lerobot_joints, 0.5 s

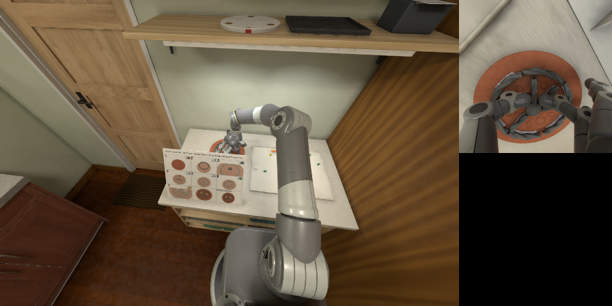R joints 2 62 32 73 -42 65 -122, 677 218 897, -11 12 -99, -69 71 16, 13, tips 0 -20 158, 30 101 173, 0 16 160, -30 106 171. Torso joints 838. Base. Camera 16 164 1702, 63 6 -77, 10 -100 0
{"j1.pos": 2.3, "j2.pos": 62.3, "j3.pos": 31.6, "j4.pos": 72.9, "j5.pos": -41.8, "j6.pos": 65.3, "j7.pos": -122.2, "grip.pos": 9, "thumb_x.pos": 0.0, "thumb_y.pos": -20.4, "thumb_z.pos": 157.9, "index_x.pos": 30.3, "index_y.pos": 100.7, "index_z.pos": 172.9, "middle_x.pos": 0.0, "middle_y.pos": 16.0, "middle_z.pos": 160.1, "ring_x.pos": -30.3, "ring_y.pos": 106.0, "ring_z.pos": 171.2, "t1.pos": 838.4, "forward.pos": 0.0, "left.pos": 0.0, "turn_left.pos": 0.0}

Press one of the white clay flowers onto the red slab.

{"j1.pos": 5.2, "j2.pos": 53.2, "j3.pos": 27.0, "j4.pos": 86.8, "j5.pos": -32.8, "j6.pos": 52.2, "j7.pos": -90.4, "grip.pos": 19, "thumb_x.pos": 0.0, "thumb_y.pos": -27.1, "thumb_z.pos": 158.0, "index_x.pos": 30.3, "index_y.pos": 124.1, "index_z.pos": 157.3, "middle_x.pos": 0.0, "middle_y.pos": 24.7, "middle_z.pos": 160.1, "ring_x.pos": -30.3, "ring_y.pos": 123.9, "ring_z.pos": 157.2, "t1.pos": 838.5, "forward.pos": 0.0, "left.pos": 0.0, "turn_left.pos": 0.0}
